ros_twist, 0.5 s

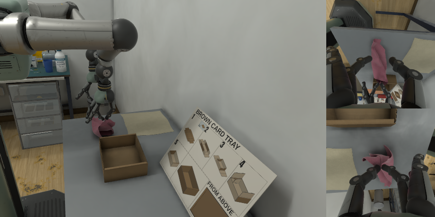R 396 -54 117, -3 1 -100, -100 3 3, 1, tips 0 -9 146, 23 83 143, 0 9 149, -23 78 145. L 393 157 126, -1 -27 -96, 100 -4 0, 39, tips 0 29 145, 23 -98 133, 0 -28 146, -23 -103 129. Base. Camera 228 -1029 670, 39 80 -45, 91 -40 8

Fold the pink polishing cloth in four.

right_twist: {linear: {x: 0.001, y: 0.011, z: 0.107}, angular: {x: 0.00, y: 0.00, z: 0.00}}
right_gripper: {position: 0.000}
right_thumb: {thumb_x: 0.000, thumb_y: 0.000, thumb_z: 0.000}
right_index: {index_x: 0.000, index_y: 0.000, index_z: 0.000}
right_middle: {middle_x: 0.000, middle_y: 0.000, middle_z: 0.000}
right_ring: {ring_x: 0.000, ring_y: 0.000, ring_z: 0.000}
left_twist: {linear: {x: 0.003, y: -0.006, z: 0.008}, angular: {x: -0.22, y: 0.01, z: 0.01}}
left_gripper: {position: 0.040}
left_thumb: {thumb_x: 0.000, thumb_y: 0.000, thumb_z: 0.000}
left_index: {index_x: 0.000, index_y: -0.002, index_z: -0.003}
left_middle: {middle_x: 0.000, middle_y: 0.000, middle_z: 0.000}
left_ring: {ring_x: 0.000, ring_y: 0.000, ring_z: 0.000}
cmd_vel: {linear: {x: 0.000, y: 0.000}, angular: {z: 0.000}}
